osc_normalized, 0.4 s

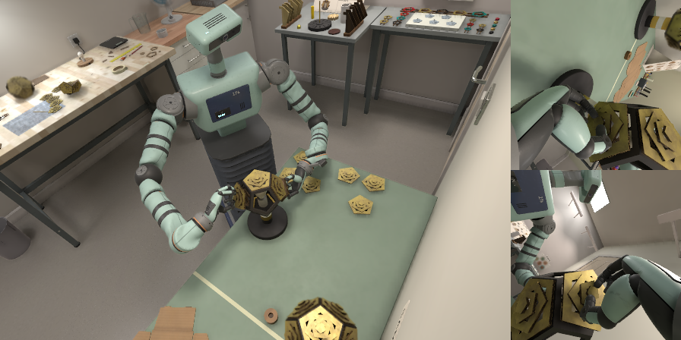R 548 -146 225, -13 87 -47, -34 41 85, 8, tips 15 24 91, 15 52 92, 5 37 57. L 528 21 137, 18 -88 44, -36 36 86, 7, tips 15 -25 90, 15 -52 92, 5 -37 56. Base. Camera 1117 -202 927, -67 16 -73, 39 91 -16

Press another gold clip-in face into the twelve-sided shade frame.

[-0.001, 0.078, -0.037, -0.009, -0.006, 0.023, 1.00, 0.000, 0.000, 0.000, 0.000, 0.000, 0.000, 0.000, 0.000, 0.000, 0.020, -0.084, 0.040, -0.001, 0.002, 0.027, 1.00, 0.000, 0.000, 0.000, 0.000, 0.000, 0.000, 0.000, 0.000, 0.000, 0.000, 0.000, 0.000]
